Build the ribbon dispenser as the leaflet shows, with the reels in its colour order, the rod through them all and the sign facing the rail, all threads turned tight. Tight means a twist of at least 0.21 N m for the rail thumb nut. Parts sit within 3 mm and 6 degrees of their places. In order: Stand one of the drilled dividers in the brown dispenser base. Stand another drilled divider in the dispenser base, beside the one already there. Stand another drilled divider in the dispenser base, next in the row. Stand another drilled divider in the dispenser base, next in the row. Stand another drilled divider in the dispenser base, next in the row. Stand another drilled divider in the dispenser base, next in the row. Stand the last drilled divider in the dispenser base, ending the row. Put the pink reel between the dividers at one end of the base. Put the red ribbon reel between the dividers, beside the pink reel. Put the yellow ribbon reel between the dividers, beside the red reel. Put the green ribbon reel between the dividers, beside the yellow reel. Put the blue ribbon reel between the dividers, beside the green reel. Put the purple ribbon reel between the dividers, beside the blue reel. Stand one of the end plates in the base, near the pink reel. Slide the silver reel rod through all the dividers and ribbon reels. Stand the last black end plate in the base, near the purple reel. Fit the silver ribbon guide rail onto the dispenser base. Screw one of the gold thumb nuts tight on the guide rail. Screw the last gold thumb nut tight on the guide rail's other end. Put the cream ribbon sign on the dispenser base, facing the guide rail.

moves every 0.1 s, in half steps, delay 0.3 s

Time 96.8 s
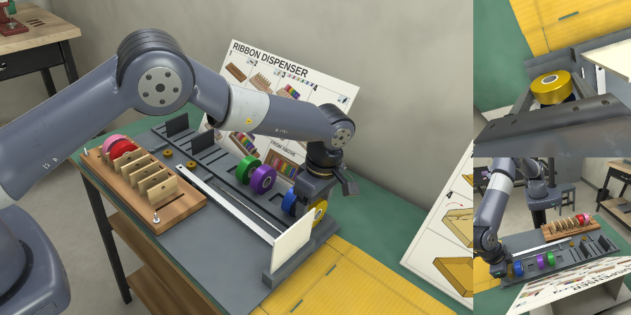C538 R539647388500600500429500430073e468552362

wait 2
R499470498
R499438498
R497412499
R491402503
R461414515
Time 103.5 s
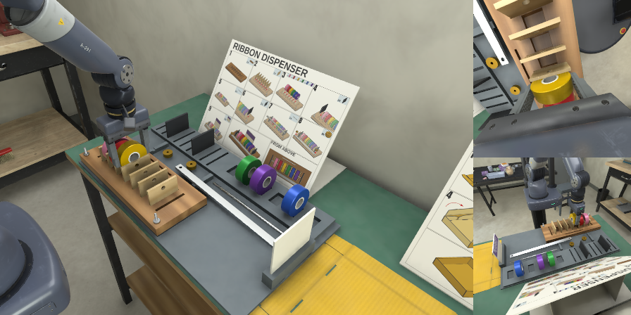C538 R430640426502600498429500430073e409514381

R501512497
R499510498
R499508498
hold
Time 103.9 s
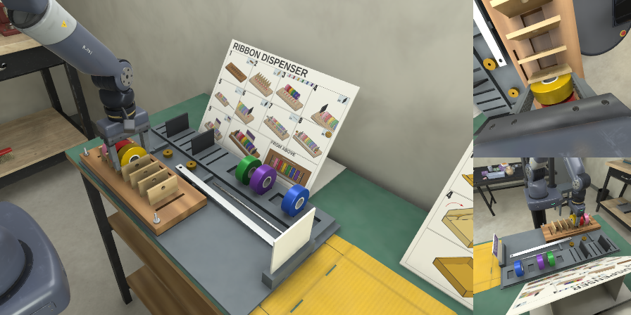C538 R430643426503600497429500430073e410516383

R499506498500500500500
hold
hold
R499496498
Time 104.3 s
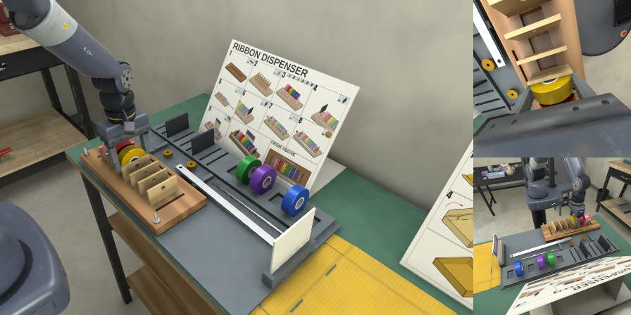C538 R430643426503600497429500430073e410516383

R499484498
R501480497
R501484497
R500490500
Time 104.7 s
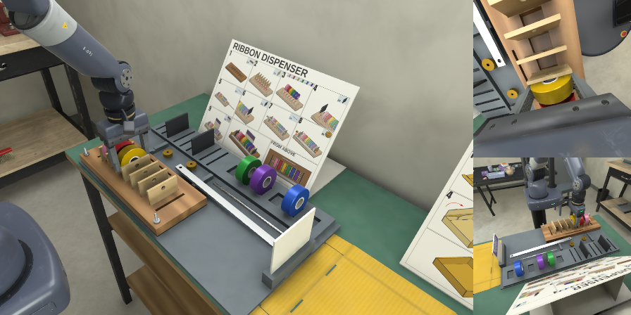C538 R430642426503600497429500430073e410515382

R500492500
hold
hold
hold
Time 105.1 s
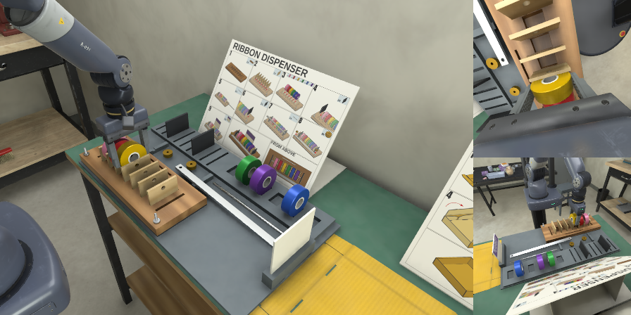C538 R430640426503600497429500430073e409514381

R499500498504500505500
R498502501507500508500
R500508500506500504500
R499514498503500501500
R499514498
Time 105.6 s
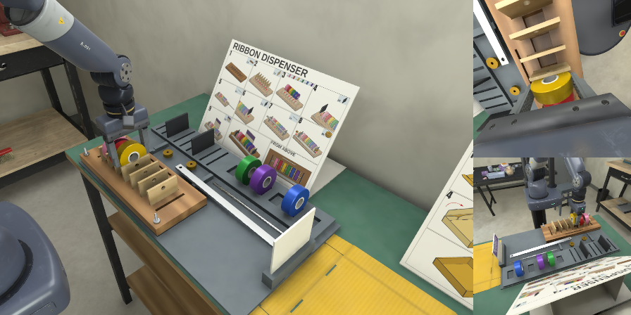C538 R430640426501600499429500430073e410514380

R499512498
R501510497
R501508497
R499504498
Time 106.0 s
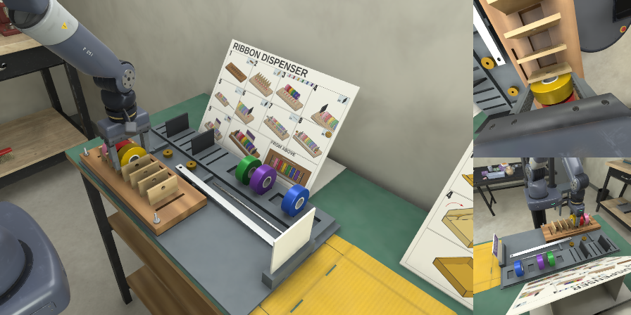C538 R430643427499600500429500430073e411515382

hold
hold
hold
R501500497
